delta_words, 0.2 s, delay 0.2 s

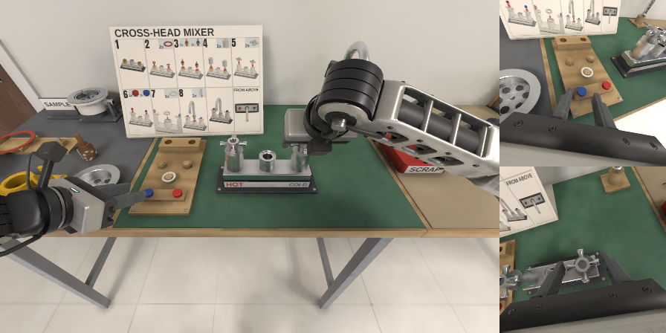R 115 280 364, 0 80 60, 100 0 0, 68. L -242 343 280, 37 59 71, 88 0 -47, 36. Base. Head -1 44. Camera 398, 0 69 72, 100 0 0

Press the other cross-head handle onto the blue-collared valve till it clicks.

R up 2 cw 1 close 21 L right 0 B500500500
